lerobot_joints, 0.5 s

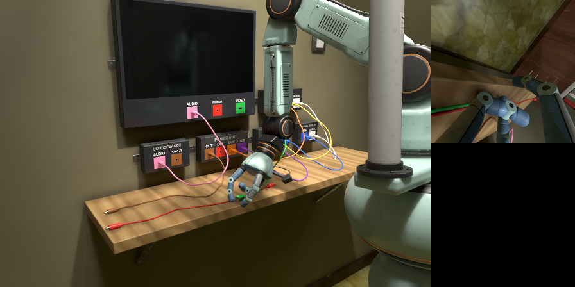R joints -12 49 129 -82 -38 -4, 306 231 810, -8 62 -78, -9 77 63, 38, tips 0 28 102, 23 13 147, -23 13 146. Torso joints 312. Base. Camera -368 763 1171, 81 -54 -22, -56 -83 -1
{"j1.pos": -12.0, "j2.pos": 48.6, "j3.pos": 129.1, "j4.pos": -81.9, "j5.pos": -38.2, "j6.pos": -3.9, "grip.pos": 27, "thumb_x.pos": 0.0, "thumb_y.pos": 28.4, "thumb_z.pos": 101.8, "index_x.pos": 22.8, "index_y.pos": 13.3, "index_z.pos": 146.7, "middle_x.pos": -22.8, "middle_y.pos": 12.8, "middle_z.pos": 146.4, "t1.pos": 311.8, "forward.pos": 0.0, "left.pos": 0.0, "turn_left.pos": 0.0}

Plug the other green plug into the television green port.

{"j1.pos": -12.0, "j2.pos": 49.3, "j3.pos": 128.8, "j4.pos": -81.4, "j5.pos": -38.2, "j6.pos": -4.6, "grip.pos": 27, "thumb_x.pos": 0.0, "thumb_y.pos": 28.6, "thumb_z.pos": 102.0, "index_x.pos": 22.7, "index_y.pos": 13.4, "index_z.pos": 146.8, "middle_x.pos": -24.2, "middle_y.pos": 12.7, "middle_z.pos": 147.9, "t1.pos": 311.8, "forward.pos": 0.0, "left.pos": 0.0, "turn_left.pos": 0.0}
